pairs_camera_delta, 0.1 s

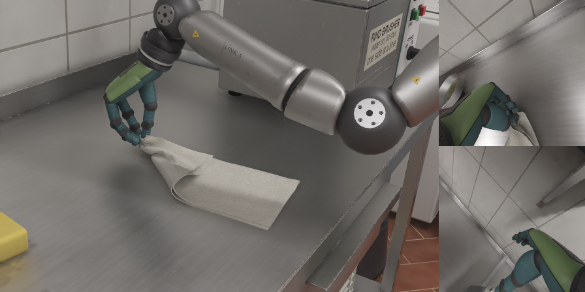R -31 -456 1159, -7 91 42, -96 -17 21, 96, tips 15 -12 123, 21 106 124, 4 106 125, -13 107 122, -28 104 102. L -137 -22 1035, 14 91 38, 98 -6 -20, 0, tips 15 -37 125, 22 -50 126, 4 -49 126, -12 -47 122, -27 -49 109. Camera 1313, 7 -91 -42

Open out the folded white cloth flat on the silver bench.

L: position x=-2 y=-2 z=+0 thumb thumb_x=+0 thumb_y=+0 thumb_z=-2 index index_x=-1 index_y=-6 index_z=+0 middle middle_x=+0 middle_y=-7 middle_z=+0 ring ring_x=-1 ring_y=-14 ring_z=+1 little little_x=-3 little_y=-12 little_z=+1
